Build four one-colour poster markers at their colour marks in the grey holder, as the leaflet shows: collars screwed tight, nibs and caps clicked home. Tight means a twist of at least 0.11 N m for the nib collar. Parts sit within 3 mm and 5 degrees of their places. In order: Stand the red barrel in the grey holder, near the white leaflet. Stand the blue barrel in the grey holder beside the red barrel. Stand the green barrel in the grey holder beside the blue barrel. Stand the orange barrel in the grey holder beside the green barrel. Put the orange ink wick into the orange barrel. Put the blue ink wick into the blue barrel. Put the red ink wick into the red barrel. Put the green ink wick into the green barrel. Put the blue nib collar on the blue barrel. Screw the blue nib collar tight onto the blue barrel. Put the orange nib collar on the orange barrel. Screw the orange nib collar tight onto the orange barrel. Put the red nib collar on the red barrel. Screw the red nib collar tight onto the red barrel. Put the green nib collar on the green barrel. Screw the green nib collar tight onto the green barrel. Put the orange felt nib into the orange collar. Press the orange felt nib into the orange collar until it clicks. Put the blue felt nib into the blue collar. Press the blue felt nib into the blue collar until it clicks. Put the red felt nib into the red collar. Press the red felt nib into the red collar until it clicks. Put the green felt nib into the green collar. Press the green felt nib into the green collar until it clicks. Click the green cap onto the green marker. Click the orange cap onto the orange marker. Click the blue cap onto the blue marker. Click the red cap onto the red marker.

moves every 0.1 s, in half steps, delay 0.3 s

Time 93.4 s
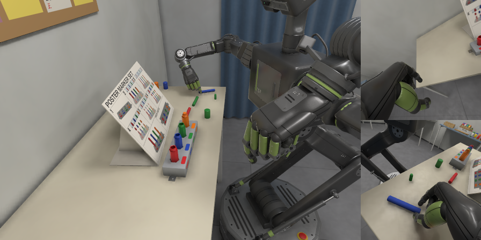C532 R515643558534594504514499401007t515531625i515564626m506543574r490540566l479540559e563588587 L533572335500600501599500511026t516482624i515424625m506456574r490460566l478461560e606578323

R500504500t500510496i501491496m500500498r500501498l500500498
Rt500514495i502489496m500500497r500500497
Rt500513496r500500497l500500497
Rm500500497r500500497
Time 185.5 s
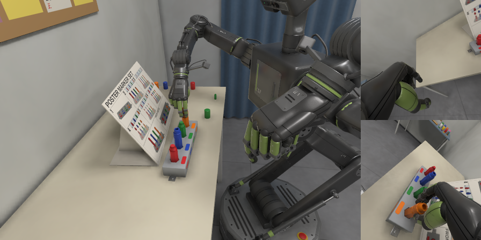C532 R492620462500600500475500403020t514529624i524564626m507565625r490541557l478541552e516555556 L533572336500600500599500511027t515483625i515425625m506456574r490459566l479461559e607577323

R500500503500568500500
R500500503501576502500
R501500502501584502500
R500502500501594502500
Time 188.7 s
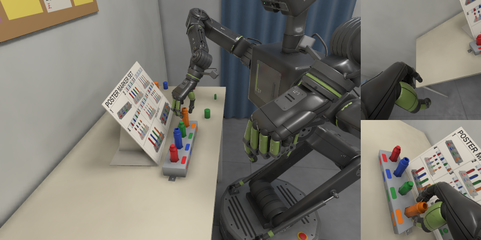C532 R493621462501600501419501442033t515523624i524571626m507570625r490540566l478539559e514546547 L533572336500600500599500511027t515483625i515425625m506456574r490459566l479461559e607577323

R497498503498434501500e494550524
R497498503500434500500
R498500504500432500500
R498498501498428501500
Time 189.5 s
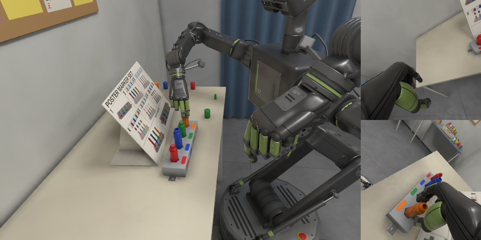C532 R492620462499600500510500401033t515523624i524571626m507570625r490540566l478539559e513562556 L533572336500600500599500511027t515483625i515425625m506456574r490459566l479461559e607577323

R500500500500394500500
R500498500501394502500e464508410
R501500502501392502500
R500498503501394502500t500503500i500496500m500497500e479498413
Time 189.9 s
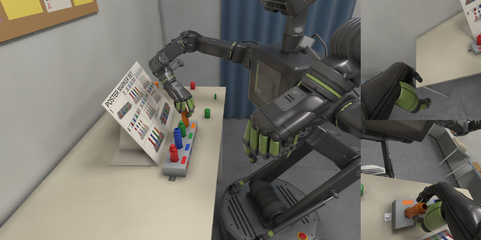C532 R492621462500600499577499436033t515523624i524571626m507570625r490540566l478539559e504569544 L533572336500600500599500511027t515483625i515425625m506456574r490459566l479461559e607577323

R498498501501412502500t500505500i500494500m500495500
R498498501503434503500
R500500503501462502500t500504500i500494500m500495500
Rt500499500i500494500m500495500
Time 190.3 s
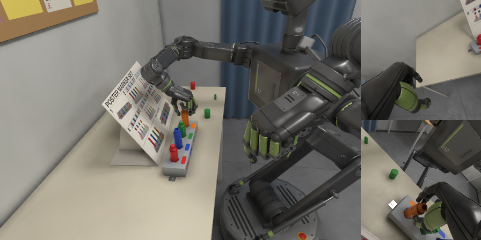C532 R492620461501600498599499516028t515525624i524568626m507568625r490540566l478539559e496570521 L533572335500600500599500511027t515483625i515425625m506456574r490459566l479461559e607577323

R501500502501498502500t500502500i499498500m500499500
Rt500509498i499497499m500498499r500500498l501500499
R500500503500502503500t501516496i499495498m499496498r500500497l501500497
R500500503498518501500t501517495i499493497m499494497e503492513
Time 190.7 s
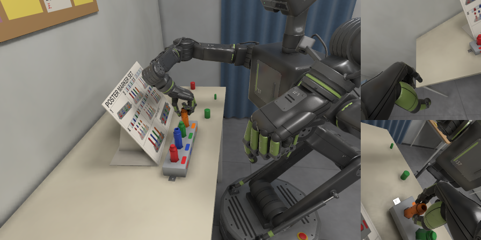C532 R492620462501600499595499532023t515526625i525564626m507564626r490540566l478539559e496571518 L533572336500600500599500511027t515483625i515425625m506456574r490459566l479461559e607577323

R500498503500542500500i499490497m499492497r500500497
R501498504500570500500i498490497m500492497r500500497l501501497
R503500503500592500500e515500574
R503500503500604500500r500500497
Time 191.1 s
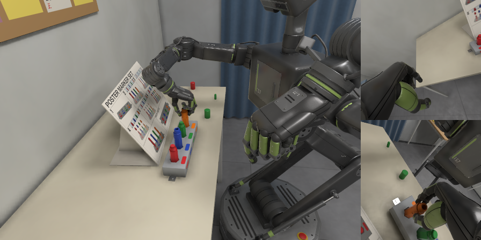C532 R492621461500600499597500523021t515529624i524564625m506565625r490540563l479539557e496570519 L533572335500600500599500511027t515483625i515425625m506456574r490459566l479461559e607577323

R501498504500608500500r500501497l500500498e531492594
R501498504497610500500
R503500503498608501500e545484588
R503500503498604501500t503515496r500501498l500501498
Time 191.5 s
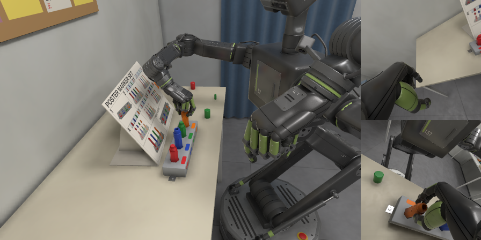C532 R492621462500600500584500446020t514529624i524564625m506564625r490540560l479540554e501569538 L533572336500600500599500511027t515483625i515425625m506456574r490459566l479461559e607577323

R503500503498600501500e547468562
R503500503497590500500e543448539
R503500503497578500500r499501499l500501499
R503500503500572500500
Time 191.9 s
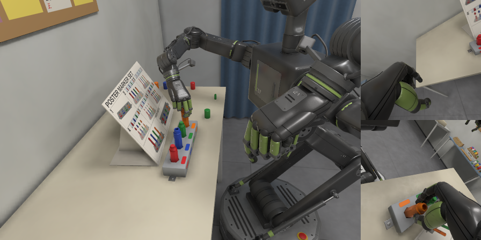C532 R492621462500600500530500405020t514529624i524564625m506564625r490541557l479540552e508567551 L533572336500600500599500511027t515483625i515425625m506456574r490459566l479461559e607577323

R501500502500568500500
R503502503501564502500
R503502503501564502500e503474485
R501502502501564502500
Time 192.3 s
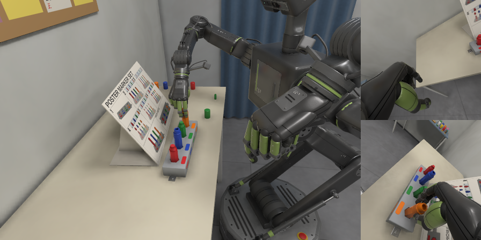C532 R492620462500600500472500404020t514529624i524564625m506564625r490542556l478542551e516556556 L533572336500600500599500511027t515483625i515425625m506456574r490459566l479461559e607577323

R500500503500572500500
R500500503500580500500
R501502502501588502500
R501502502503598500500e474456397
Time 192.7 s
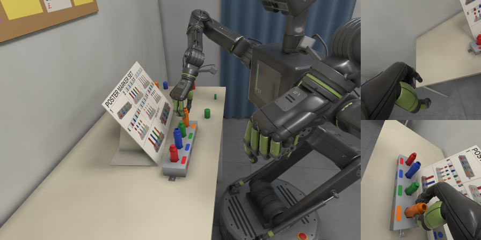C532 R493620462501600500425500434020t514529624i524564625m506564625r490542556l478542551e517548551 L533572336500600500599500511027t515483625i515425625m506456574r490459566l479461559e607577323

R500502500503604500500
R500500500501608502500e481468378
R501500502501606502500
R501500502502608499500e491492398
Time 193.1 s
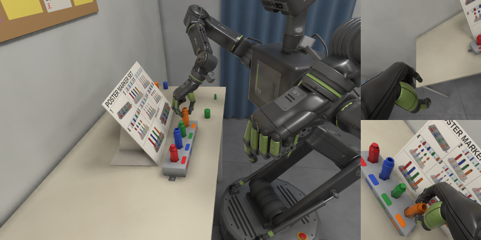C532 R493621462501600500401501490020t515529624i524564625m506564625r490542556l478542551e512542538 L533572336500600500599500511027t515483625i515425625m506456574r490459566l479461559e607577323

R501500502502608499500
R500500500500608500500
R500498500500596500500
R501498502502574499500
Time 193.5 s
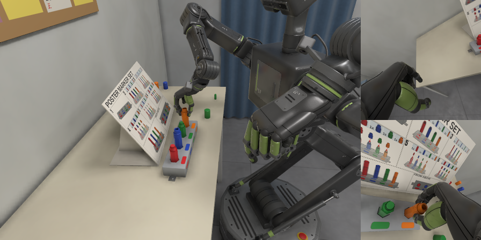C532 R493621462501600499424501565020t515529624i524564625m506564625r490542556l478542551e509538515 L533572335500600500599500511027t515483625i515425625m506456574r490459566l479461559e607577323

R501498502500548500500t502509498i499495499m500496499
Rt500501500i500499500m500499500
R500498503500502500500t500498500i500502500m500502500
Rt500496500i500504500m500504500
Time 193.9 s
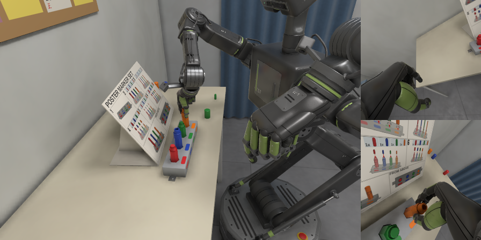C532 R492621461501600499479501598020t515529624i524564625m506564625r490542556l478542551e507541504 L533572336500600500599500511027t515483625i515425625m506456574r490459566l479461559e607577323

R501500502500488500500t500496500i500504500m500504500e506492498
R501500502500468500500m500503500
R501498502500442500500t500499500i500503500m500502500r500499502l500499501
R501498504500416500500r500498506l501498505
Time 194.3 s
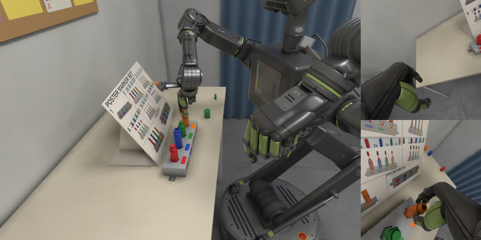C532 R492621461501600499482501598027t515525624i524567626m506567625r490542556l478542551e506541503 L533572336500600500599500511027t515483625i515425625m506456574r490459566l479461559e607577323

R501500504500400500500m500501500l500499504
R503500503500394500500l500499503e508490569
R503498503500394500500r500500502l500500502
R501498504500394500500r500500502e511508598
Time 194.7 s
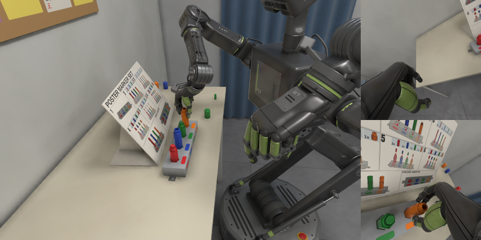C532 R492621461501600500436501577031t515524624i524570626m506570625r490541560l478540554e508539508 L533572335500600500599500511027t515483625i515425625m506456574r490459566l479461559e607577323

R501500504499394498500l501500502
R501500504499394498500r500500502e521534615
R500500503500400500500r500500502l500500502
R498498501498412501500r500500502l500500502e527532582
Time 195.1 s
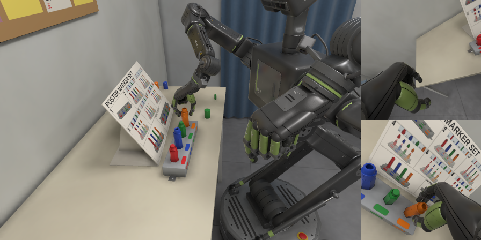C532 R493621462501600501400501496032t515524624i524571626m506570625r490540563l478540557e511541532 L533572336500600500599500511027t515483625i515425625m506456574r490459566l479461559e607577323

R500498503499418498500e527522563
R500498503499426498500
R497498503499432498500l501499501
R497500503499436498500e497546528
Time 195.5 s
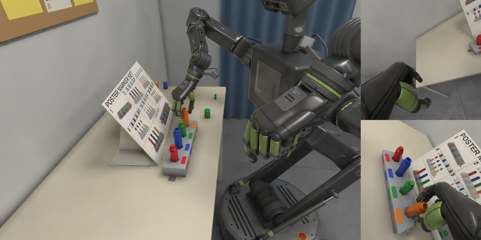C532 R493621462500600501421501438032t515524624i524571626m506570625r490540566l478540559e515546547 L533572336500600500599500511027t515483625i515425625m506456574r490459566l479461559e607577323

R496498501497434500500e486570527
R497498503499430498500
R498498504500428500500
R500498503498422501500
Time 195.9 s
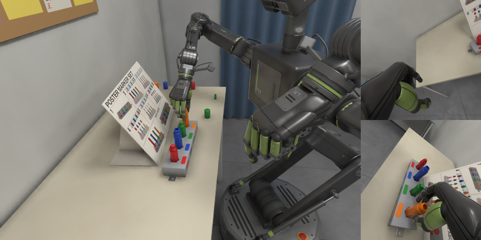C532 R493621462500600500462500407032t515524624i524571626m506570625r490540566l479539560e517552556 L534572335500600500599500511027t515483625i515425625m506456574r490459566l479461559e607577323

R500500500500412500500
R500500500500404500500
R500500500500398500500e455522431
R498500501500394500500
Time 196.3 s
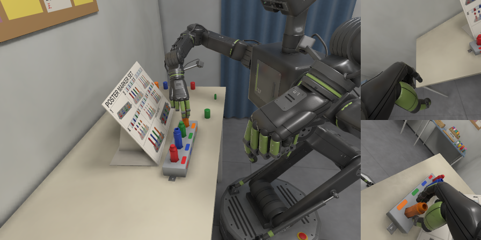C532 R492621462500600500517500402032t515524624i524571626m506570625r490540566l479539560e513564556 L533572336500600500599500511027t515483625i515425625m506456574r490459566l479461559e607577323

R500498500500392500500e460510411
R500498500500392500500
R498498501501392502500e474498407
R498500501501398502500t500505500i500494500m500495500
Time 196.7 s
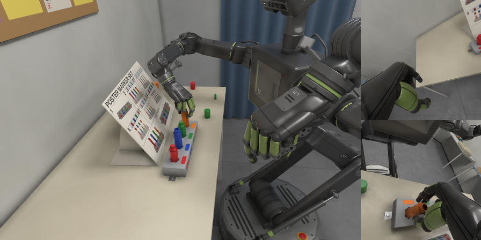C532 R492621462500600499582499442032t515524624i524571626m506570625r490540566l479539560e503571542 L533572335500600500599500511027t515483625i515425625m506456574r490459566l479461559e607577323

R501498502501420502500e490492435
R501500502501446502500i500493500m500495500e497482456
R500498503501474504500t500504500i500493499m500495500
Rt500499500i500498499m500498500
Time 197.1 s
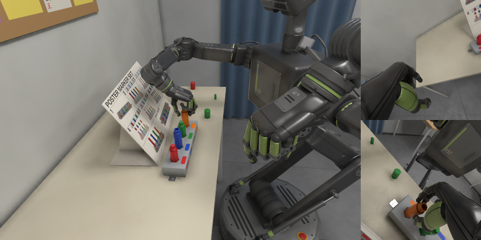C532 R492621461502600498599499515027t515526624i524568626m506568625r490540566l479539560e497572523 L533572335500600500599500511027t515483625i515425625m506456574r490459566l479461559e607577323

R501500504501498502500t501505499i499496499m500498499l500500499
R500500503t501512497i498494498m500496498r500500497l500500498
Rt502518495i498491498m500494497l501500497
R500498503500508500500r500500497
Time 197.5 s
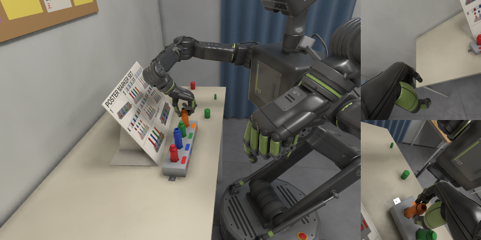C532 R492621462500600499595500532023t515526625i525565626m506564626r490540566l479539560e496569518 L533572336500600500599500511027t515483625i515425625m506456574r490459566l479461559e607577323

R500498503500528500500i499490497m500493497r500500497l501501497
R503498503500552500500m500493498r500500497
R503500503500580500500l500500498e510498559
R501500504498598501500r500500497l500500498
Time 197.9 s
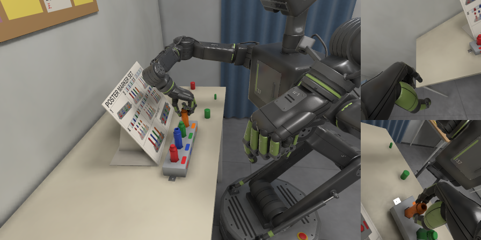C532 R492621462500600499596500528021t515529624i524564626m506564625r490540563l479539557e496569518 L533572335500600500599500511027t515483625i515425625m506456574r490459566l479461559e607577323

R501500504498606501500e526494590
R501500504499608498500r500501497l500501498
R501500504499608498500e540488589
R501500504498606501500
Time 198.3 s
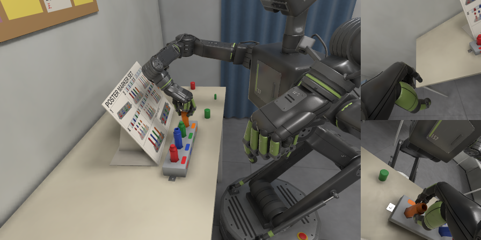C532 R492621462499600500590500457020t514529624i525563626m507564625r490540559l479539554e500569535 L533572336500600500599500511027t515483625i515425625m506456574r490459566l479461559e607577323

R503500503498604501500t504516496r500501499l500501499e548472570
R503500503498596501500
R503500503498584501500e540448532
R503500503500572500500r500501499l500501499
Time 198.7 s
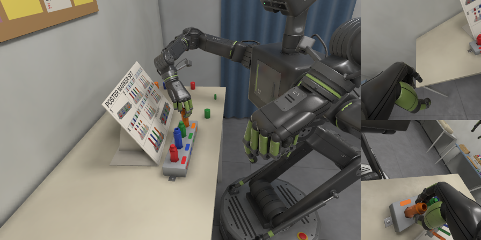C532 R492621462500600500531500405020t514529624i525563626m507564625r490541557l478540552e510565552 L533572336500600500599500511027t515483625i515425625m506456574r490459566l479461559e607577323

R503500503500566500500
R503502503500564500500
R503502503501562502500e510464487
R503502503501560502500e495492488
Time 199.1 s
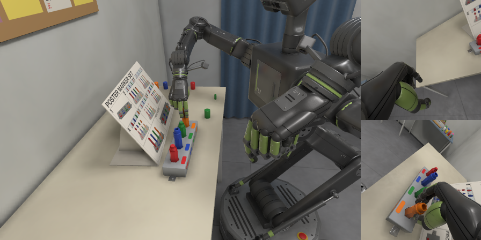C532 R492621462500600500480500402020t514529624i525564626m507564625r490542557l478542551e516557556 L533572336500600500599500511027t515483625i515425625m506456574r490459566l479461559e607577323

R503502503501564502500e481514487
R500502503501574502500
R500502503501584502500
R501502502501594502500
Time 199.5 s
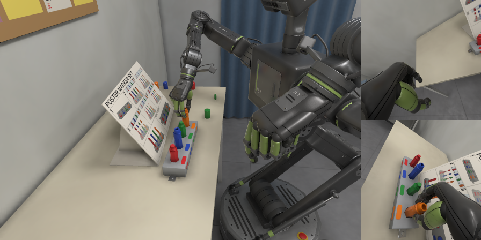C532 R493621462501600500438500421020t514529624i525564626m507564625r490542556l478542551e518550554 L533572335500600500599500511027t515483625i515425625m506456574r490459566l479461559e607577323

R500502500501602502500
R500502500503606500500e472464380
R500500500502606499500
R501500502501608502500t504516495r499501499
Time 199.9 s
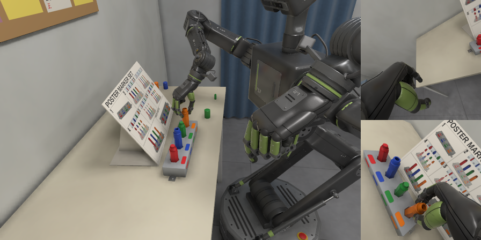C532 R493621462501600500401501486020t514529624i525564626m507564625r490542556l478542551e509546538 L533572336500600500599500511027t515483625i515425625m506456574r490459566l479461559e607577323

R501500502501608502500e489494402
R500498500503608500500
R500498500502606499500
R500498500502592499500e496510451
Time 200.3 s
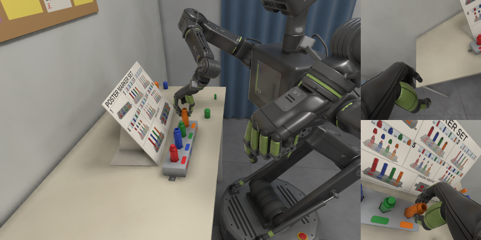C532 R493621462501600499416501553020t515529624i525564626m507564625r490543556l478542551e506543520 L533572335500600500599500511027t515483625i515425625m506456574r490459566l479461559e607577323

R500498500502568499500t504514496i498492498e508490460
R500498500500540500500t502507499i499496499m500497499
Rt500499500i500501500m500501500
R500498503500498500500t499497500i500502500m500503500
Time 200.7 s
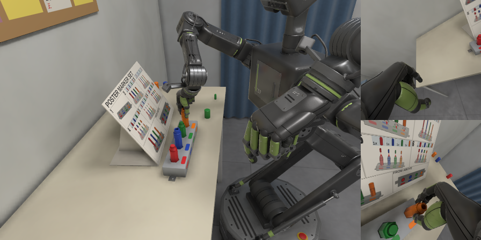C532 R492621461501600499473501596020t515529624i525564626m507564625r490543556l478542551e505544506 L533572336500600500599500511027t515483625i515425625m506456574r490459566l479461559e607577323

Rt499496500i500504500m500505500e505494496
R501500502500484500500t500495500i500506500m500506500r500499502l500499501
R503500503500462500500t500497500i499505500m500504500r500498506l501498505
R503498503500434500500t500499500i499502500r500499505l500498504
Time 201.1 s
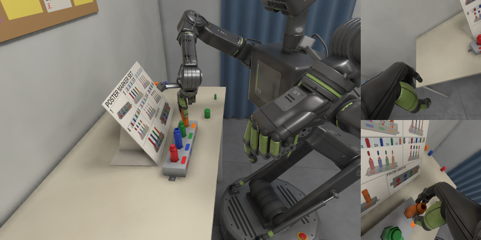C532 R492621461501600499482501598025t515526624i525566626m507566625r490543556l478542551e506543504 L533572336500600500599500511027t515483625i515425625m506456574r490459566l479461559e607577323

R501498504500410500500r500499503l501498506
R501500504500396500500r501498504e509486558
R503500503500394500500l501499504
R503498503500396500500
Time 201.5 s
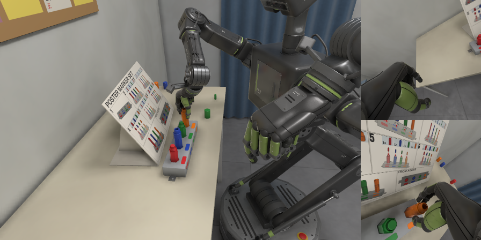C532 R492621461501600500448501585033t515523624i524571626m507571625r490541561l478540555e507541506 L533572335500600500599500511027t515483625i515425625m506456574r490459566l479461559e607577323

R503500503500396500500r500500502e511512598
R501500504500394500500
R501498504499394498500e524534616
R500498503499402498500r499501501
